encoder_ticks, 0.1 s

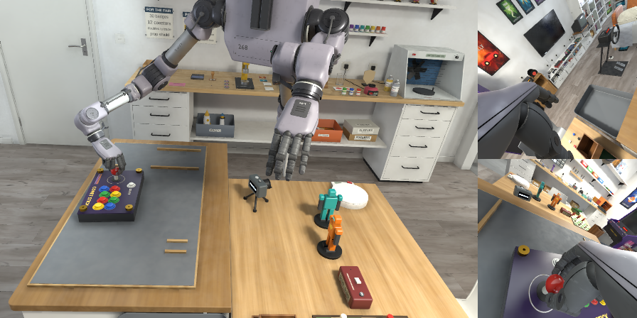R joints 3 40 68 77 -86 -107, 331 -478 979, -1 -1 -100, 4 100 -1, 28, tips 14 25 124, 22 69 125, 5 68 126, -12 41 58, -27 39 54. L joints 40 -3 105 -3 -108 -1, 590 256 1362, 0 0 -100, -100 0 0, 96, tips 15 12 123, 26 -105 124, 5 -106 125, -16 -106 122, -40 -102 103. Torso joints 747. Base. Camera 1241 411 1723, -81 -32 -48, -40 91 7
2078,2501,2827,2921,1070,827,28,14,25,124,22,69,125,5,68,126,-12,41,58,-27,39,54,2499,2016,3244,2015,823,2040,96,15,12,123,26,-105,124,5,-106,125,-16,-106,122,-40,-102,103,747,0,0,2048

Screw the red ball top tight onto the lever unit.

1937,2559,2948,3020,1325,1096,14,15,30,123,23,67,125,5,64,124,-11,41,59,-27,39,54,2498,2015,3244,2013,823,2039,96,15,12,123,26,-105,124,5,-106,125,-16,-106,122,-40,-102,103,747,0,0,2048
